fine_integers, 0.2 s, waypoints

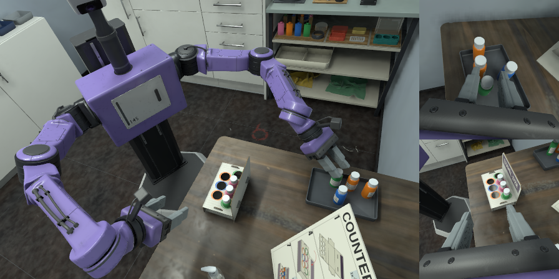R 590 -128 207, -31 70 -64, 91 41 0, 60. L 739 328 90, 78 10 -62, 12 -99 0, 34. Base. Camera 943 -143 777, -61 28 -74, 57 81 -17
58969,-12827,20675,-12685,-19694,-5967,6027,73865,32839,9036,-27767,-1707,-13413,3401,0,0,0

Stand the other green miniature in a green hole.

58968,-12845,20675,-12685,-19694,-5968,6027,73876,32835,8672,-27771,-1702,-13404,3400,-1,-1,1
